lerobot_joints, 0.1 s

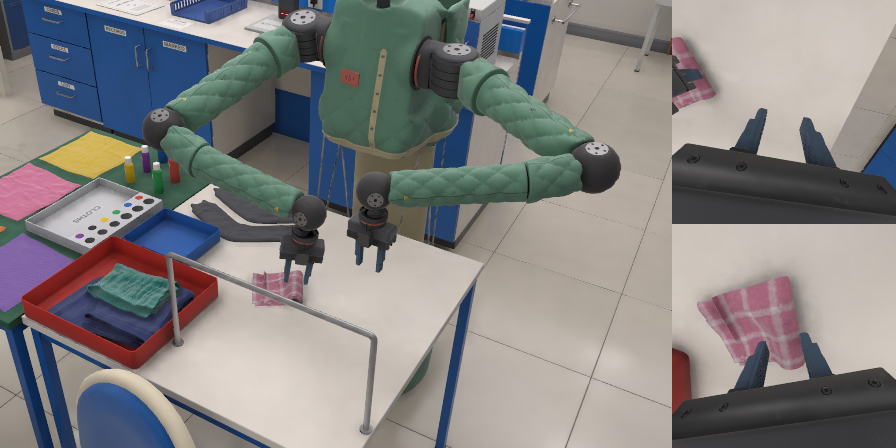R joints 74 20 -96 106 67 -90 57, 645 78 50, 7 -12 -99, -52 84 -14, 41. L joints 86 61 -96 123 82 -83 63, 631 279 171, 0 0 -100, 0 100 0, 44. Torso joints 730. Base. Camera 1940 863 1242, -74 -38 -56, -48 87 4
{"right_j1.pos": 74.1, "right_j2.pos": 19.9, "right_j3.pos": -96.3, "right_j4.pos": 106.3, "right_j5.pos": 67.4, "right_j6.pos": -90.0, "right_j7.pos": 56.6, "right_grip.pos": 37, "left_j1.pos": 85.6, "left_j2.pos": 61.2, "left_j3.pos": -96.2, "left_j4.pos": 123.4, "left_j5.pos": 82.4, "left_j6.pos": -82.7, "left_j7.pos": 62.5, "left_grip.pos": 40, "t1.pos": 729.6, "forward.pos": 0.0, "left.pos": 0.0, "turn_left.pos": 0.0}

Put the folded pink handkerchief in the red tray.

{"right_j1.pos": 73.8, "right_j2.pos": 19.9, "right_j3.pos": -96.4, "right_j4.pos": 106.2, "right_j5.pos": 67.1, "right_j6.pos": -89.9, "right_j7.pos": 56.7, "right_grip.pos": 37, "left_j1.pos": 85.6, "left_j2.pos": 61.2, "left_j3.pos": -96.2, "left_j4.pos": 123.3, "left_j5.pos": 82.4, "left_j6.pos": -82.8, "left_j7.pos": 62.5, "left_grip.pos": 40, "t1.pos": 729.6, "forward.pos": 0.0, "left.pos": 0.0, "turn_left.pos": 0.0}
